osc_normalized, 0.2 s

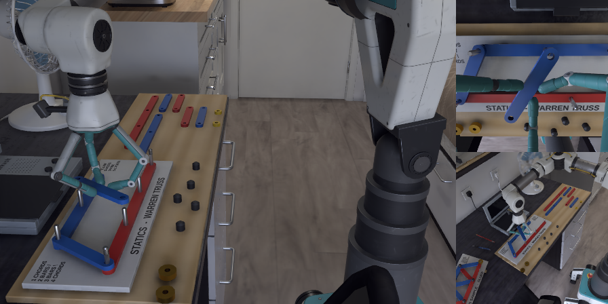R 574 19 57, 0 0 -100, -70 -72 -1, 21, tips 0 -19 167, 12 10 166, -13 10 166. Base. Camera 495 778 513, -16 -88 -44, -98 19 0

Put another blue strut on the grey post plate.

[0.001, 0.003, -0.044, 0.002, 0.002, 0.016, 0.93, 0.000, 0.000, 0.000, 0.000, 0.000, 0.000, 0.000, 0.000, 0.000, 0.000, 0.000, 0.000]
